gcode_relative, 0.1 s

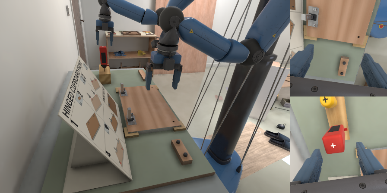R 629 -422 268, 9 -2 -100, -99 14 -9, 68. L 515 112 220, 3 -4 -100, -99 16 -3, 94. Base. Camera 790 597 483, -35 -80 -49, -93 37 4

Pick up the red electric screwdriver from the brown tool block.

T1 G91 G1 X1.3 Y-2.3 Z-0.9 A1.0 B1.5 C-0.3 S67.6
